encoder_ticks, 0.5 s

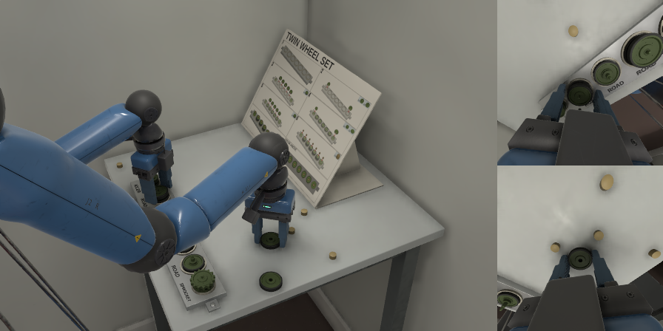R joints -23 25 67 0 -92 -22, 545 -18 814, 0 0 -100, 71 -71 0, 44. L joints 4 -6 112 0 -106 -59, 393 237 836, 0 0 -100, -82 -58 0, 55. Torso joints 711. Base. Camera 131 -712 1596, 38 71 -59, 87 -49 -4
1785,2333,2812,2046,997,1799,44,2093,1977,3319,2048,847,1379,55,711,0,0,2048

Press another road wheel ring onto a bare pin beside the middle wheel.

1782,2328,2856,2045,959,1801,35,2092,1981,3337,2048,826,1380,55,711,0,0,2048
